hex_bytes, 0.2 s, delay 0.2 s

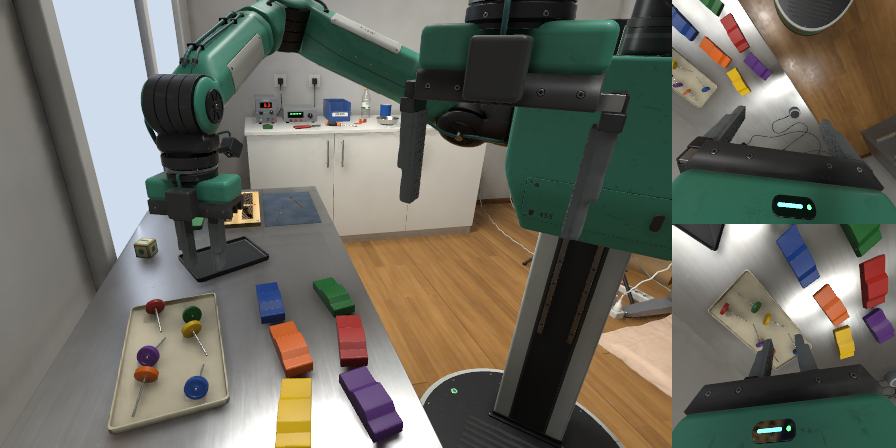R -180 271 470, 1 100 -4, 99 -1 -15, 32. L 115 103 275, 0 100 0, 84 0 -55, 110. Camera 1238, 1 41 91, 100 -2 0

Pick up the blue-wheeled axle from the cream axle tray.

7047F598C80D7DF6F8B637FC7FB801800800800000
